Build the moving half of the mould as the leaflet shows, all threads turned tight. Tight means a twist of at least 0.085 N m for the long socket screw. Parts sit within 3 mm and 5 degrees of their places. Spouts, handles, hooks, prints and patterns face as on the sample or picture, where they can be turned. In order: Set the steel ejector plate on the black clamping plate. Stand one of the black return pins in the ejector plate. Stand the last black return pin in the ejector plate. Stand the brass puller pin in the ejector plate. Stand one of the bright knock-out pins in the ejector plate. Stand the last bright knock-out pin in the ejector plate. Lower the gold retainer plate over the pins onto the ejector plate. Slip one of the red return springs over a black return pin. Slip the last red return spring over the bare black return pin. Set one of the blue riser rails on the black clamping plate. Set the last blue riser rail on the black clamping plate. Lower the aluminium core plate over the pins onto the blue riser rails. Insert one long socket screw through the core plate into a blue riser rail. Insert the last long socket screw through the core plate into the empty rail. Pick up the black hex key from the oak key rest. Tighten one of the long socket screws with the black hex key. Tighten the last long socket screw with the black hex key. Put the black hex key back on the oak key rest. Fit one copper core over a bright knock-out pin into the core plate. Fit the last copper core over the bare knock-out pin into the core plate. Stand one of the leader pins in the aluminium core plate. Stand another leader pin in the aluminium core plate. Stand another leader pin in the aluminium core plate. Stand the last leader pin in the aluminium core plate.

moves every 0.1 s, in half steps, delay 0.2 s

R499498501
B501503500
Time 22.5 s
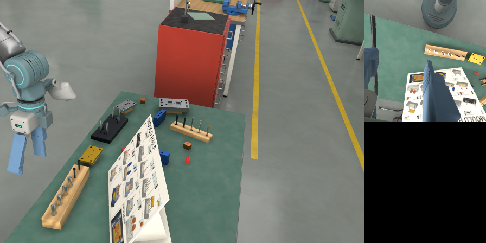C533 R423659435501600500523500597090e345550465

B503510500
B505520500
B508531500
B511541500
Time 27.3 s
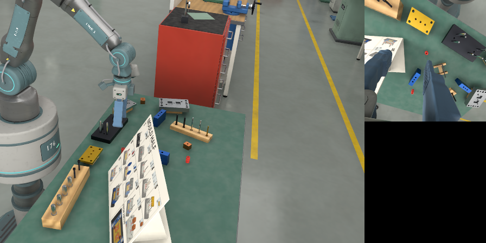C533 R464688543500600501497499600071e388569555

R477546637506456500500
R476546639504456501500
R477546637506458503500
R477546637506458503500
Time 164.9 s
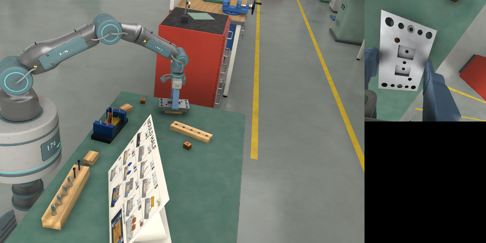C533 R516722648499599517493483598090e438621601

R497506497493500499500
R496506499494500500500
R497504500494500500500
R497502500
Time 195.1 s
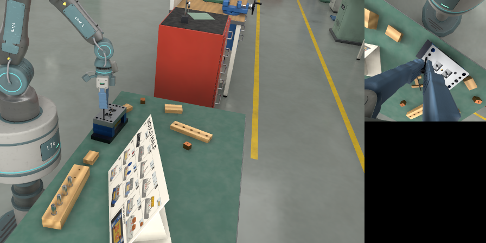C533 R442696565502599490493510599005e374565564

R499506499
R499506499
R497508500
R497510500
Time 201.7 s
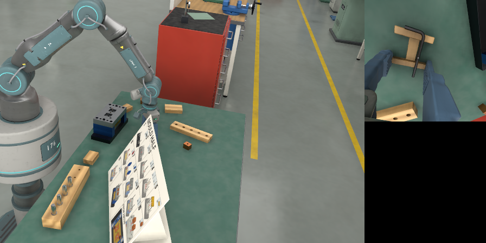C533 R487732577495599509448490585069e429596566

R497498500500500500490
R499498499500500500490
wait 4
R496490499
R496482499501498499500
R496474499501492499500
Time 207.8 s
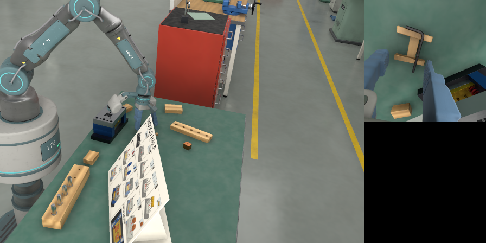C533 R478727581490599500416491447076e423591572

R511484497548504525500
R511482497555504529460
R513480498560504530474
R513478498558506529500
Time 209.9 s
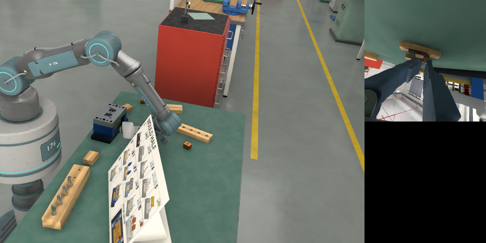C533 R484728580457560568415498448010e445622546

hold
hold
R500502500500500500490
hold
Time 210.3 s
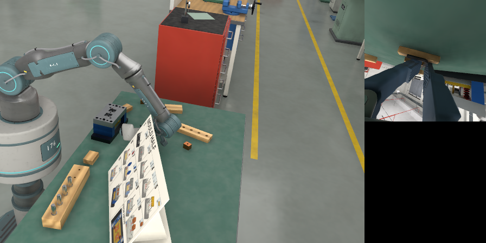C533 R484729580457560568415498448010e446623546

hold
hold
hold
R497502500
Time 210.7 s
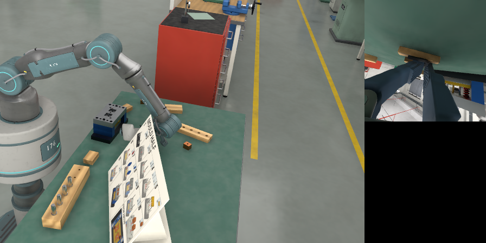C533 R484729580457560568415498448004e446623546

hold
hold
R497488500497500500500
R497472500
R492448503490498496500
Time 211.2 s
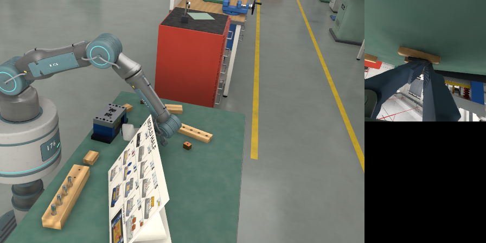C533 R484729580457560568415498448004e446623546

R486434506483494492500
R478436512469490483500
R472448514457488478500
R466456517449486472500
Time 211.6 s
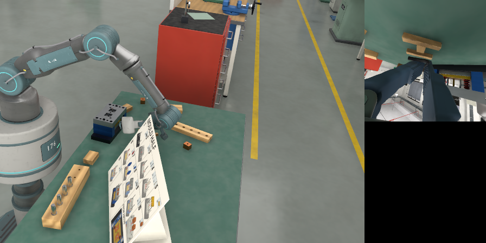C533 R482719580458567561416496447004e439609551

R466456517445484471500
R465454516443484470500
R468452516444484468500
R466452515446484467500
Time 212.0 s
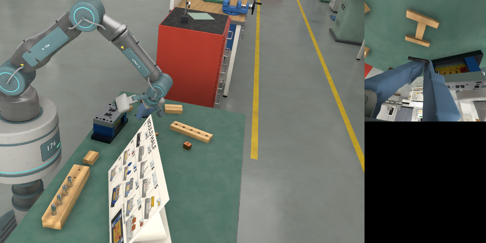C533 R476710584469590530420492441004e421588565

R469452514449484467500
R469452514450484468500
R470454513453486468500
R469462514454486469500
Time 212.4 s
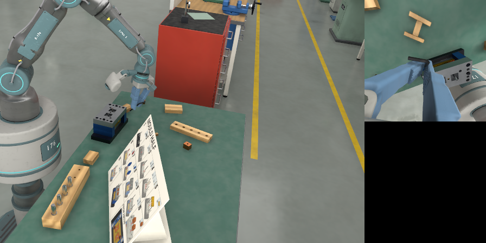C533 R470701587491599492424488436004e403576575

R468470516457488469500
R468480519460488469500
R469488517466490472500
R476494513474492480500
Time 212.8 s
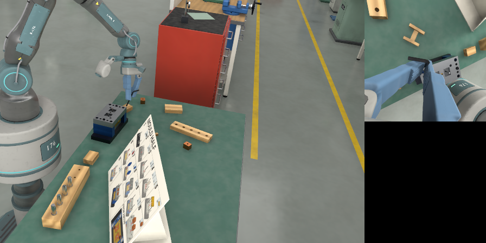C533 R464695591514592462427484434004e392573583

R485496507484496487500
hold
R496498499499500499500
R497498497
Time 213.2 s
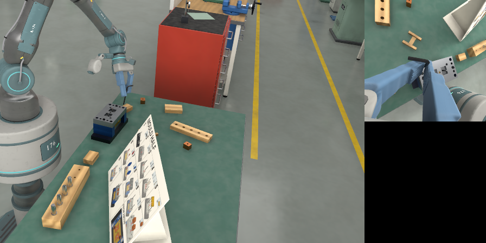C533 R460694594527582449428483433004e389573587

hold
hold
R497506497
R497516497499500501500
R497524497
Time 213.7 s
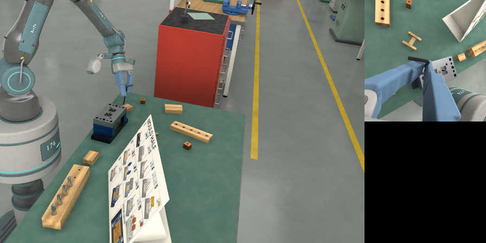C533 R460694594527582449428483433004e390573588

R499526499
R497526497
R494524497
R494522497501500501500
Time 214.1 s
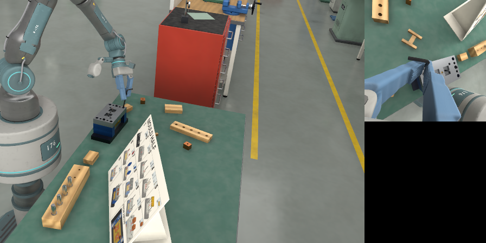C533 R460700593527582449428481433004e393575590

R496516499
R499508499499500504500
R500502500496500507500
R501500501494500509500
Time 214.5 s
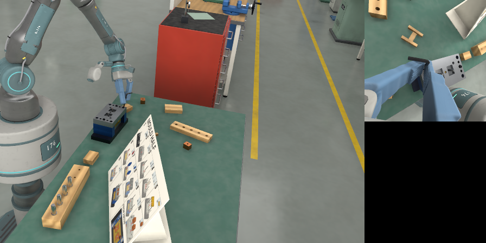C533 R459704593525582449428480433004e395577592

R500500500496500510500
R500500500496500510500
R500498500496500507500
hold
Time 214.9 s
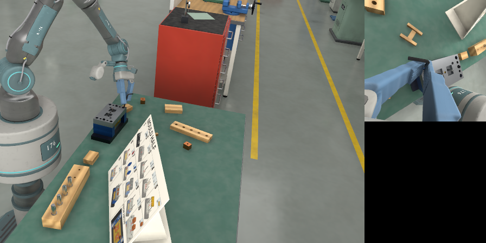C533 R460704593520582446430473434004e398579593

hold
hold
R497498500500500500514
hold
hold
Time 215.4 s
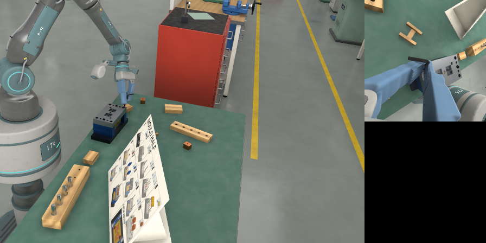C533 R460704593519581444430471434004e399579594

hold
R497498497
hold
hold
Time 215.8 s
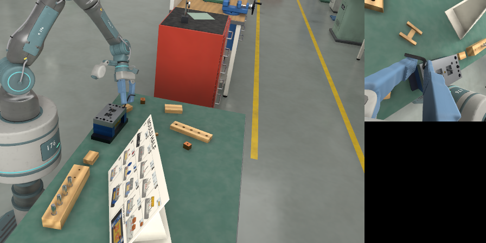C533 R460704594518581444430471435020e399579594

hold
hold
hold
R497496497
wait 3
R489496506
R479494513
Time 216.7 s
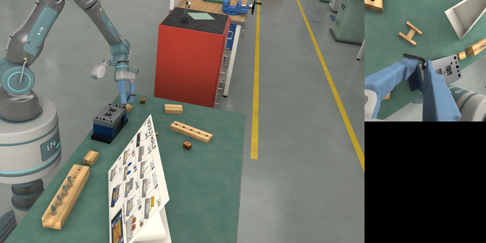C533 R460704593518581444430471435020e399579594

R471494524
R466492531
R468482533
R472466529
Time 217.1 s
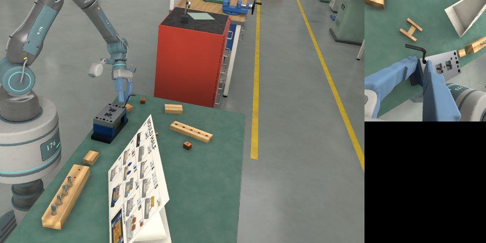C533 R455703598518581444430471435020e396579596

R483442517501502501500
R493426504503508500506
R503434494504520499500
R510456493506536500500
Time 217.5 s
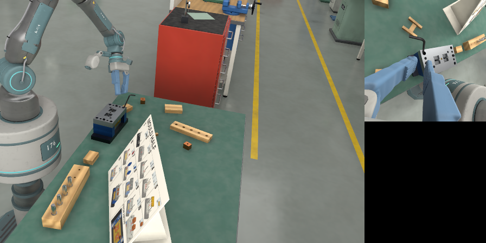C533 R451693602517581444429471436020e390575593

R515480493508554500500
R518492493511568497500
R520496491511576494500
R520496491510578493500
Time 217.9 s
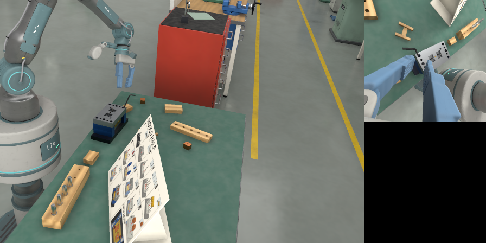C533 R454688601499584446411475462026e394576591

R521496493510580493500
R521496493510580490500
R524496493508578489500
R524498493506576489500
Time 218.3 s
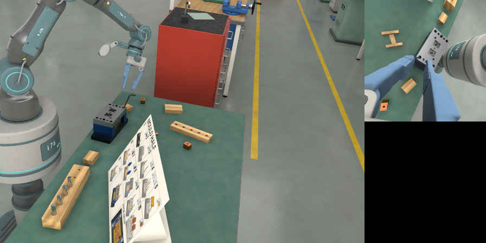C533 R459687600477589460403481514026e404580588

R523496494503570489500
R520496497501560490500
R513496498503542491500
R506498497501526496500
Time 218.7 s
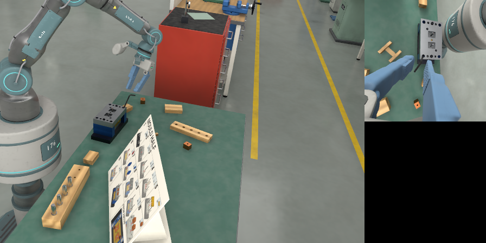C533 R464687599467591476420486558026e409582583

R503498497500512497500
hold
R499498499
hold
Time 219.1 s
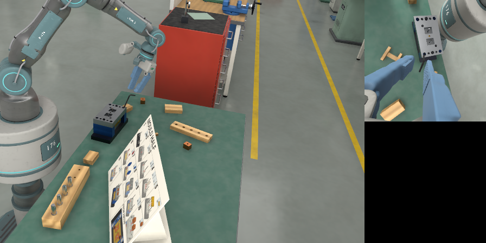C533 R466687599466592481427488568026e410582582

hold
R494504500497506497500
R490512502493510496500
R484524499493512496500
R483532495494510497500
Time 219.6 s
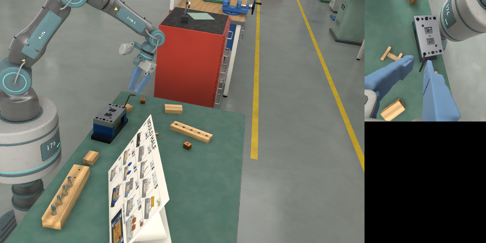C533 R465688599467592480429489569026e410582583

R481542487
R481548485
R481548485500500500500
R483542486
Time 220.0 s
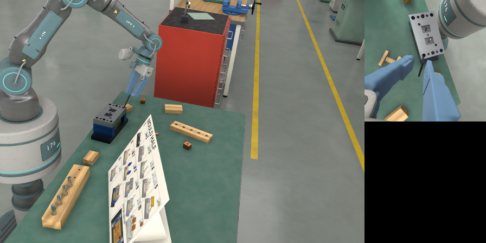C533 R462696598467592479433493574026e411583583

R489528489
R494514492
hold
hold
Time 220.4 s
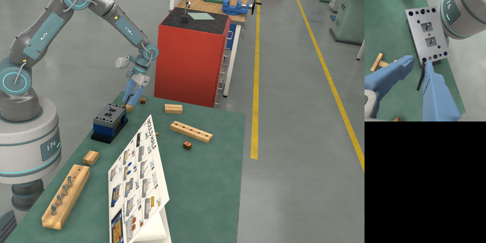C533 R460703595467592479433493574026e413585583

hold
R499498499500500500474
hold
hold
hold
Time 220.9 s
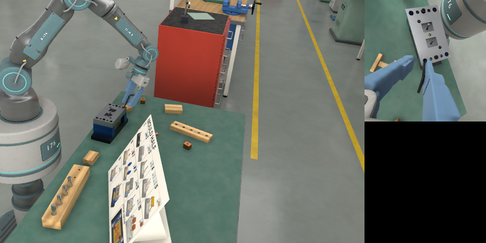C533 R460704595467592479433493574026e413585583

hold
hold
hold
hold
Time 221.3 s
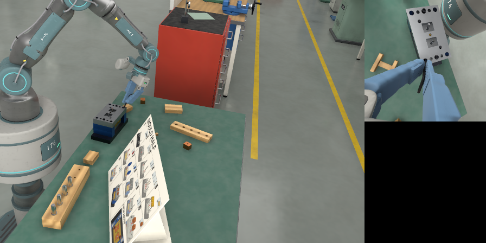C533 R460704595467592478433493574004e413585583

R499482501
R503468503
R509450506500496500500
R509446506501492499500
R504456504503476497500
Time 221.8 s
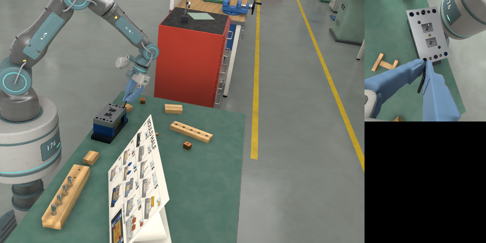C533 R461700596467592479433493573004e411583583

R496474499504460496500
R491488494507440493500
R487490493508426491500
R484490493511418491500
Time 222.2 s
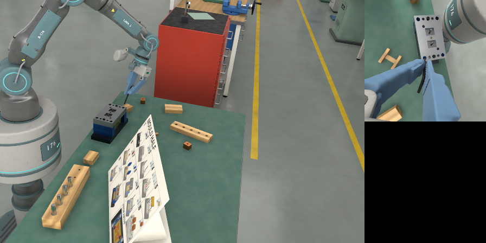C533 R462693596474593475419493558004e405579583

R486490495513418493500
R487492496514418497500
R487492496514418500500
R486490497514416500500
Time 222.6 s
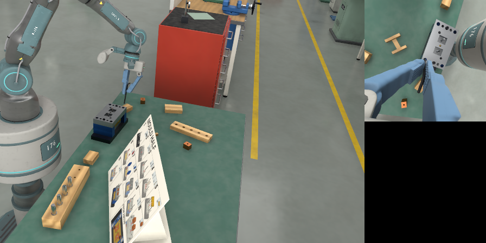C533 R459692595495596473400496505004e393573580

R483490497514418503500
R482490499513418504500
R483490497511420506500
R483490497510422507500
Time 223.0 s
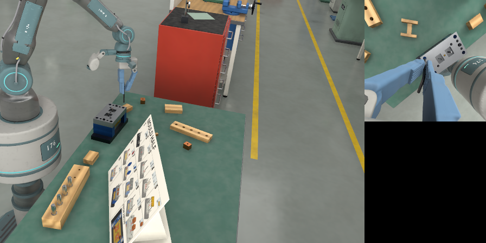C533 R457691595507598483414497449004e384568575

R482492499510426510500
R482492499509426511500
R480492497507426510500
R482490496506428508500
